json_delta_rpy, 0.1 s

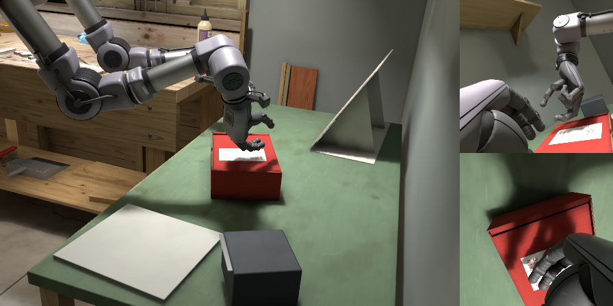R 615 -135 139, 72 58 -38, -46 -1 -89, 35, tips 15 22 124, 23 72 125, 5 73 125, -11 40 66, -27 38 59. L 564 49 132, 4 -73 -68, -39 62 -68, 32, tips 15 -23 125, 23 -71 126, 5 -69 127, -11 -40 65, -27 -38 59. Base. Camera 442 -1133 515, 9 92 -39, 100 -7 5

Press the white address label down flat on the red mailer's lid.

{"right": {"position": {"x": -17.0, "y": -13.6, "z": 6.3}, "rotation": {"roll": 0.7, "pitch": -1.6, "yaw": 1.7}, "grip": 0.51}, "left": {"position": {"x": -6.3, "y": 12.4, "z": 6.3}, "grip": 0.51, "index": {"index_x": -0.1, "index_y": -2.5, "index_z": -1.0}, "middle": {"middle_x": 0.0, "middle_y": -2.7, "middle_z": 0.1}}}
